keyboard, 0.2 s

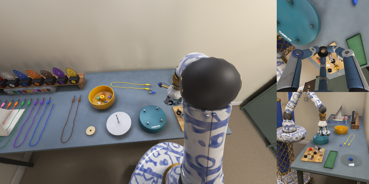R 201 608 394, 0 100 1, 85 0 53, 26, tips 0 -20 146, 19 11 146, -18 11 147. Base. Head 19 52. Camera 753, 0 79 61, 100 0 0

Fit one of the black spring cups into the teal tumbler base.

> a46 r7 s7 x15
